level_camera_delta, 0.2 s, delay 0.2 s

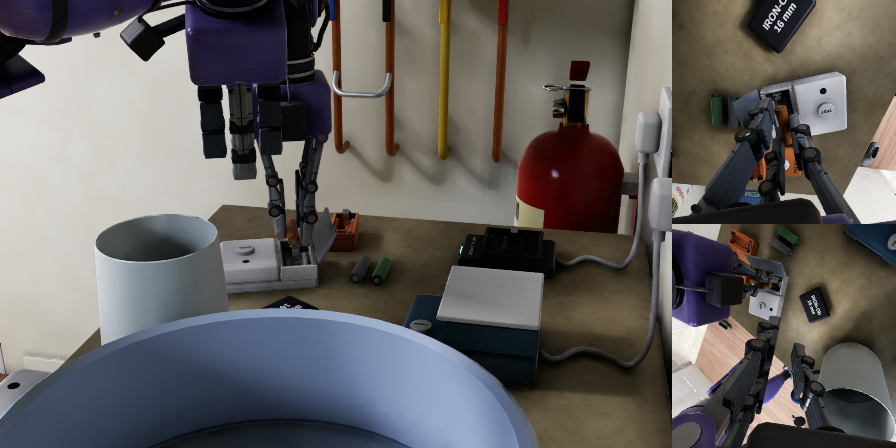R -93 257 807, -5 91 40, 11 41 -91, 22. L -58 386 946, 0 100 0, -99 0 -12, 13. Camera 458, -1 38 92, 100 2 0

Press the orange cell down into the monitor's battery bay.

R500500500 L500506500500500500495
